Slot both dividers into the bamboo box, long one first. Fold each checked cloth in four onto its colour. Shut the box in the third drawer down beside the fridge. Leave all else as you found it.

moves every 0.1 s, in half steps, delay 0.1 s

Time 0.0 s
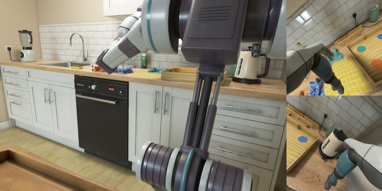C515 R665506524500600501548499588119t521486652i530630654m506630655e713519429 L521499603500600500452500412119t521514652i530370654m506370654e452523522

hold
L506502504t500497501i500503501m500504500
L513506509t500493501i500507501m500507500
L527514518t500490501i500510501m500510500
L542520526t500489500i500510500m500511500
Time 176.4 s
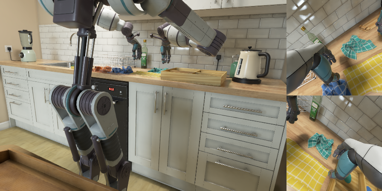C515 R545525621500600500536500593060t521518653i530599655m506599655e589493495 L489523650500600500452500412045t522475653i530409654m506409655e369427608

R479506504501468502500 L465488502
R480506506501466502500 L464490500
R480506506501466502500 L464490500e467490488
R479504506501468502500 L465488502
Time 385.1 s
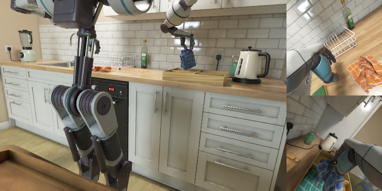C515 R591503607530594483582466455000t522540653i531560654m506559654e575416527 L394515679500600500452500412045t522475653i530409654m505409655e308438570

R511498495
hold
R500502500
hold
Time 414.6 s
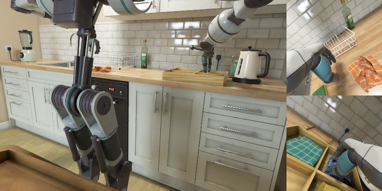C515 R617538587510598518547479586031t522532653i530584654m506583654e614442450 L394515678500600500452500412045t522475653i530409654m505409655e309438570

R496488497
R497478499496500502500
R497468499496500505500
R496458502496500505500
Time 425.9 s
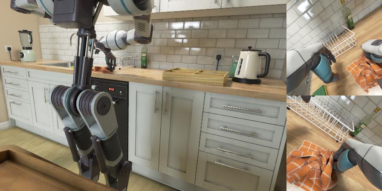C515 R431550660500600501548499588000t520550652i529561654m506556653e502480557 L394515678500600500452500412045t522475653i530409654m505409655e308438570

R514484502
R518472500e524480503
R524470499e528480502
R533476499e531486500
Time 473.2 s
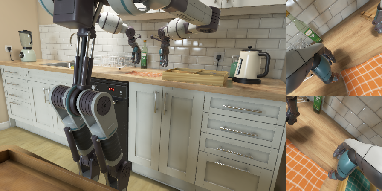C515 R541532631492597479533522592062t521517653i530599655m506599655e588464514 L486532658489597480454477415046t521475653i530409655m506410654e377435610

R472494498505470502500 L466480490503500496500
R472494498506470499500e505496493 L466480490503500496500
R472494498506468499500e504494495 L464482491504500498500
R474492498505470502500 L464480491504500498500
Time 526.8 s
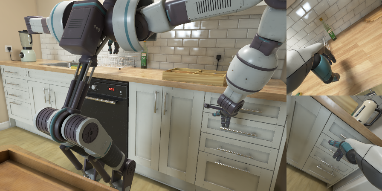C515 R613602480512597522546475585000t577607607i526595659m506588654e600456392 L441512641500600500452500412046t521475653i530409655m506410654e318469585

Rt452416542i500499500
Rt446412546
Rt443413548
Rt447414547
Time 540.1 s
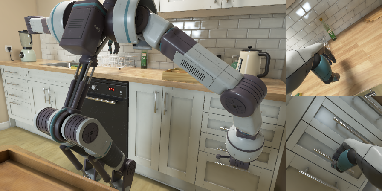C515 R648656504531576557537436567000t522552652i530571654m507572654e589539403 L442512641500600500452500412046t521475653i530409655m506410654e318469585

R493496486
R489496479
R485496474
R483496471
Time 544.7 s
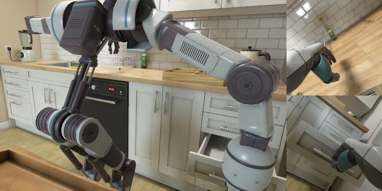C515 R612657439531576557537435567000t522552652i530571654m506572654e581522379 L442512641500600500452500412046t521475653i530409655m506410654e318469585

R497496495
R495496491
R492496484
R489496479
R488496477
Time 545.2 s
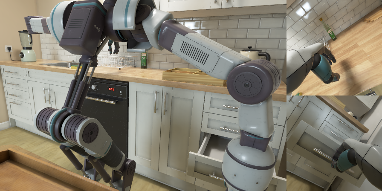C515 R612657438531576557537435567000t522552652i530571654m506572654e581522379 L442512641500600500452500412046t521475653i530409655m506410654e318469585

R487496475
R487496475
R487496475t504522491m500492496
R487496475
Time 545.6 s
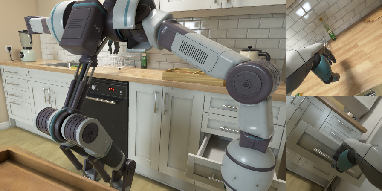C515 R609657433531576557537436567000t522552652i530571654m506572654e580522377 L442512641500600500452500412046t521475653i530409655m506410654e318469585

R486496473
R486496473
R487496475e498498496
R487496475e499498498
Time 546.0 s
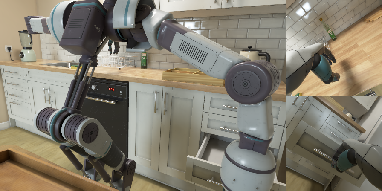C515 R606657428531576557537436567000t522551652i530571654m506572654e578522376 L442512641500600500452500412046t521475653i530409655m506410654e318469585

R487496475e498498496
R487496475
R487496475
R487496475
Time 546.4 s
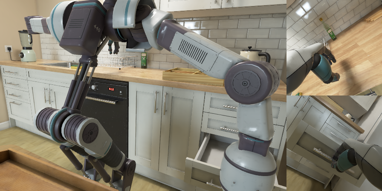C515 R604657423531576557537436567000t522551652i530571654m506572654e578522375 L442512641500600500452500412046t521475653i530409655m506410654e318470585

R488496477
R491496482
R495496489
hold
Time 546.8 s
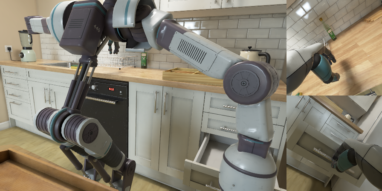C515 R602657419531576557537436567000t522551652i530571654m506572654e576522374 L442512641500600500452500412046t521475653i530409655m506410654e318470585

R498496496
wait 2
R498496496
R496496493
R494496488
R492496484
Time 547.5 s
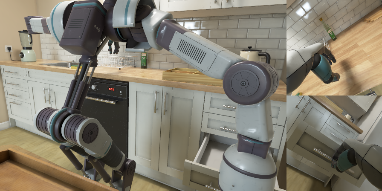C515 R601657419531576557537436567000t522551652i530571654m506572654e576522374 L442512641500600500452500412046t521475653i530409655m506410654e318470585

R491496482
R491496482
R491496482
R491496482
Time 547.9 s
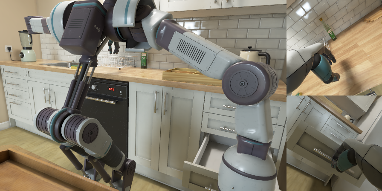C515 R600657416531576557537435567000t522551652i530571654m506572654e575523373 L442512641500600500452500412046t521475653i530409655m506410654e318470585

R491496482
R491496482
R491496482
R491496482
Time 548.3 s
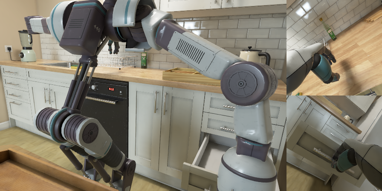C515 R598657413531576557537435567000t522551652i530571654m506572654e574523372 L442512641500600500452500412046t521475653i530409655m506410654e318470585

R493496486
R495496491
hold
hold
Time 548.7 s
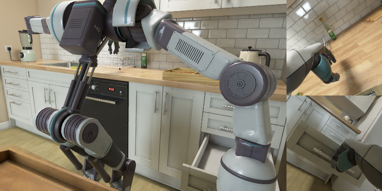C515 R597657410531576557537435567000t522551652i530571654m506572654e573523371 L442512641500600500452500412046t521475653i530409655m506410654e318470585

R497496495
R496496493
R495496489
R493496486
R492496484
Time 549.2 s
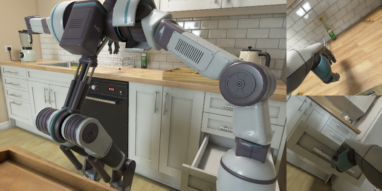C515 R596657410531576557537435567000t522551652i530571654m506572654e573523371 L442512641500600500452500412046t521475653i530409655m506410654e318470585

R491496482
R491496482
R491496482
R491496482
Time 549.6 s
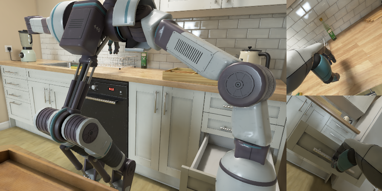C515 R595657407531576557537435567000t522551652i530571654m506572654e571523370 L442512641500600500452500412046t521475653i530409655m506410654e318470585

R492496484
R494496488t502522491
R495496491
hold
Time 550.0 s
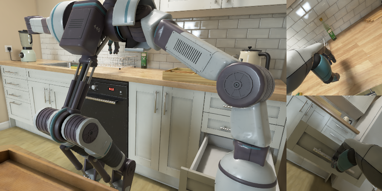C515 R593657404531576557537436567000t522551652i530571654m506572654e570524370 L442512641500600500452500412046t521475653i530409655m506410654e318470585

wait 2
R498496496
R497496495
R495496489
R493496486
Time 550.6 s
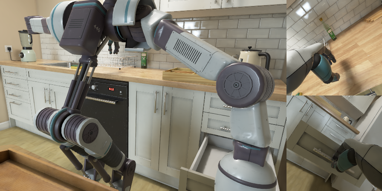C515 R593657403531576556537436567000t522551652i530571654m506572654e570524369 L442512641500600500452500412046t521475653i530409655m506410654e318470585

R491496482
R491496482
R491496482
R491496482
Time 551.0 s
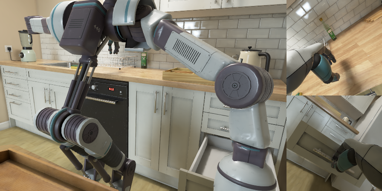C515 R591657401531576557537435567000t522551652i530571654m506572654e569524369 L442512641500600500452500412046t521475653i530409655m506410654e318470585

R491496482
R490496480
R489496479t503523490e500498500
R489494479
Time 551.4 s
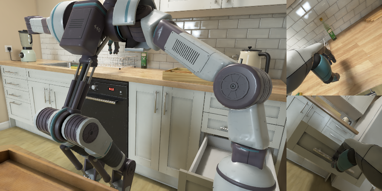C515 R591657400531576557537435567000t522553652i530573655m506573654e568525369 L442512641500600500452500412046t521475653i530409655m506410654e318469585

hold
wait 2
R491494482t502517493i500484494m500493497
R492494484t500506498i500494498m500497499
R495494489t500499500i499500500m500500499
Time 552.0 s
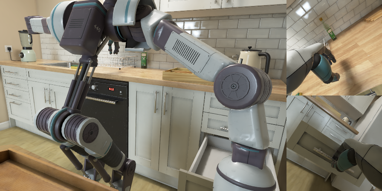C515 R591657399531576557537435567000t522553652i530574655m506574655e568525369 L442512641500600500452500412046t521475653i530409655m506410654e318469585

R496496493i499500500m500500499
R499496498t500499500m500499499
R500496500t500499500i500498499m500499499
R500498500t500497500i500500499m500501499
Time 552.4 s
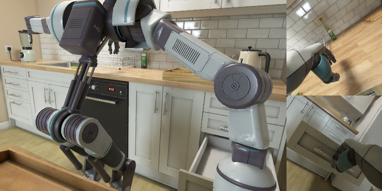C515 R590657399531577556537436567006t522551652i530577656m506578656e568524368 L442512641500600500452500412046t521475653i530409655m506410654e318469585

Rt500489500i500504499m500505499
Rt500483500i500508498m500509499
Rt499486501
Ri500503500m500503500
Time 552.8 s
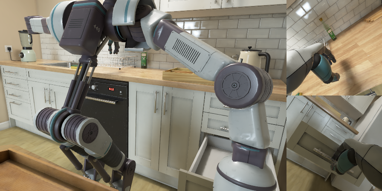C515 R590657399531576556537436567020t522541652i530581655m506582654e569524369 L442512641500600500452500412046t521475653i530409655m506410654e318469585

Ri500499501m500498501
Rm500497500
Rm500497500
hold
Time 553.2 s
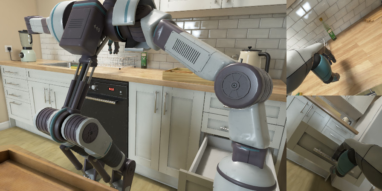C515 R591657399531576556537435567029t521533653i530583655m506583654e569524369 L442512641500600500452500412046t521475653i530409655m506410654e318469585

hold
R498496496
R496490493
R494482488
R491474482
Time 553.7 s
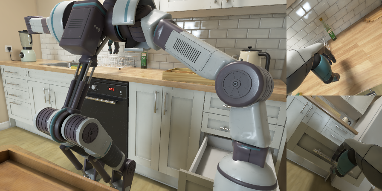C515 R590655398531576557537435567029t521533653i530583655m506583654e569523368 L442512641500600500452500412046t521475653i530409655m506410654e318469585

R489468479
R488464481496500502500
R494456488491500505500
R496448497487500509500
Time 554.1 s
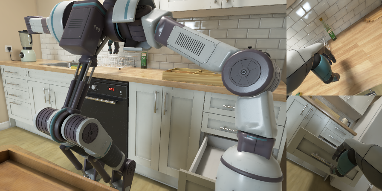C515 R588647394530579554538438569029t521533653i530583655m506583654e574513368 L441512641500600500452500412046t521475653i530409655m506410654e318469585

R502442508481500512500
R505438513478498514500
R504434516476498515500
R504434516476500515500
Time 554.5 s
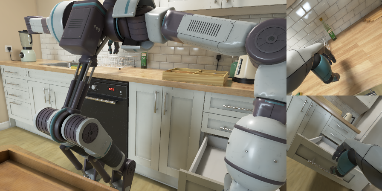C515 R588634395522589540544455578029t521533653i530583655m506582654e593494381 L442512641500600500452500412046t521475653i530409655m506410654e318469585

R504438516477500512500
R504446516479498511500
R504460512484498508500
R503474505489500505500
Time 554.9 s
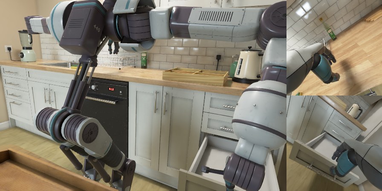C515 R588622398514596524546472584029t521533653i530583655m506583654e608483402 L441512641500600500452500412046t521475653i530409655m506410654e318469585

hold
hold
hold
hold
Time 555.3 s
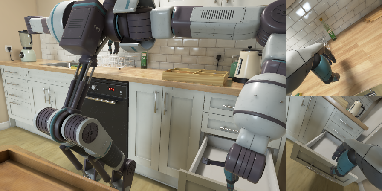C515 R588621398513597523547474584029t521533653i530583655m506583654e609482405 L442512641500600500452500412046t521475653i530409655m506410654e318469585

R501498502
R502490504e498488496 L500488500e501502502
R502478504e495470489 L500470500e502500504
R502462504502500499500e493454486 L500456500e504492503
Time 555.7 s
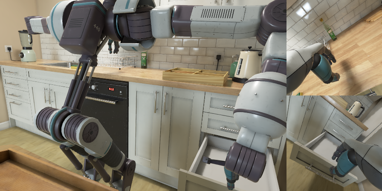C515 R588619398513596523547474584029t521533653i530583655m506582654e609481405 L442510641500600500452500412046t521475653i530409655m506410654e318470585

R502450504e495446489 L499446498502500499500e504484503
R502450504e497448495 L500446500e505480502
R501460502e496458493 L500458500e505482502
R502468499e495464489 L502464499e504480500
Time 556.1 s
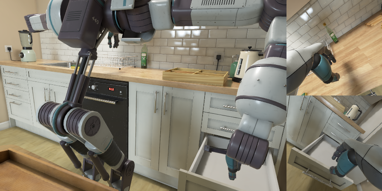C515 R588609399513596524547473584029t521533653i530583655m506582654e608470403 L441499641501600501452501412046t521475653i530409655m506410654e319467585

R503464501502500499500e494458488 L502462499e504478500
R500462500e492454484 L500460500e504476498
R500464500e491454482 L499466498e505478497
R498464496e490450480 L500466500e505480497
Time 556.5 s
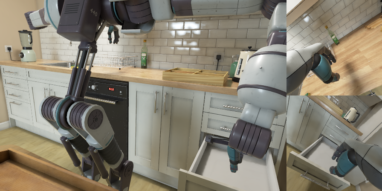C515 R589601400514596525547472584029t521533653i530583655m506582654e607460401 L441490641501600501452501412046t521475653i530409655m506410654e320462585

R497468495498500501500e488452477 L501476502e508488498
R496480493496500502500e487462475 L501494502499500503500e510498497
R496492493e493480486 L502510499e509512500
L502508499498500501500
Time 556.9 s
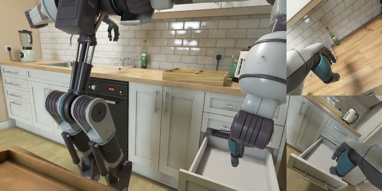C515 R588596398513596523547473584029t521533653i530583655m506582654e604450395 L441486641500600501452501412046t521475653i530409655m506410654e321460585

hold
hold
hold
R500500500 L500498500
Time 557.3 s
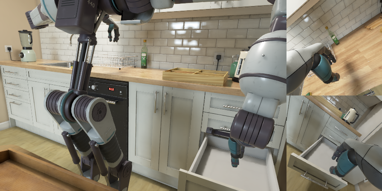C515 R588596398513596523547474584029t521533653i530583655m506582654e604450395 L442488641500600500452500412046t521475653i530409655m506410654e322461585

R501500502
R502502504
R504504507497498499500
R507504510
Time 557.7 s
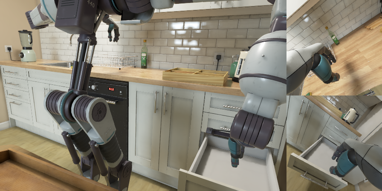C515 R588596398513596523547474584029t521533653i530583655m506582654e604450395 L442487641500600500452500412046t521475653i530409655m506410654e322461585

R509504513497498499500
R510506515496496497500
R513508516495496496500
R514508520495496496500
